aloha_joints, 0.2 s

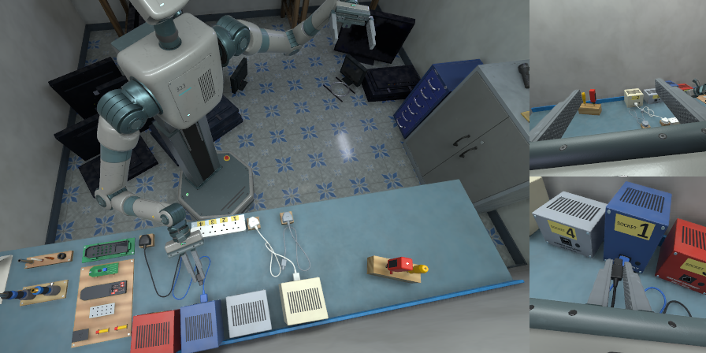R joints -13 32 0 133 -7 -74 -134, 517 -448 124, 75 -36 -55, -44 -90 0, 19. L joints 0 55 56 111 -55 80 -24, 437 487 549, 64 -77 -7, -76 -64 11, 128. Torso joints 823. Base. Camera 718 -341 1150, -26 33 -91, 75 66 3
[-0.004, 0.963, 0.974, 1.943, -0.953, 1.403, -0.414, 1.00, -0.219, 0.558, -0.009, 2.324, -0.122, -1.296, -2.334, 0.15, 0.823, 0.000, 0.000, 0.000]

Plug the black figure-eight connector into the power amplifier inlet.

[-0.004, 0.962, 0.976, 1.943, -0.952, 1.404, -0.414, 1.00, -0.021, 0.415, -0.161, 2.237, -0.286, -1.429, -2.347, 0.00, 0.823, 0.000, 0.000, 0.000]
